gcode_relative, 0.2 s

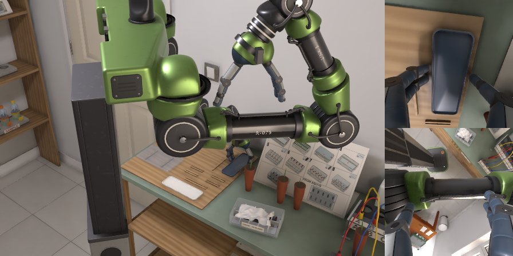R 244 -236 1645, 0 0 -100, 100 0 0, 126, tips 0 -75 146, 12 74 147, -12 74 147. L 498 519 876, 1 -2 -100, 65 -76 2, 75, tips 0 47 145, 12 -45 146, -12 -45 146. Base. Camera -67 -1083 2128, 17 83 -54, 98 -21 0

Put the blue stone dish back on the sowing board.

T2 G91 G1 X0.0 Y0.0 Z0.0 A0.0 B0.0 C0.0 S83.0
T2 M100 (index) 0.0 -1.3 0.0
T2 M100 (middle) 0.0 -2.2 0.0
